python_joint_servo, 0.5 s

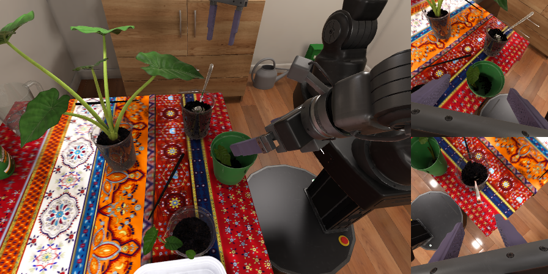R joints 83 -17 61 117 12 63 -88, 413 -286 1023, 13 23 -97, 87 -50 0, 60. L joints -53 -18 -45 136 -6 38 -53, 404 111 1011, 28 -50 -82, -87 -50 0, 110. Torso joints 535. Camera 571 401 1360, -13 -64 -76, -99 13 5
right.servo_j([1.443, -0.290, 1.056, 2.034, 0.215, 1.092, -1.538])
right.gripper.move(0.060)
left.servo_j([-0.922, -0.309, -0.793, 2.379, -0.096, 0.669, -0.918])
left.gripper.move(0.110)
torso.move(0.535)

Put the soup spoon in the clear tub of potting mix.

finish()
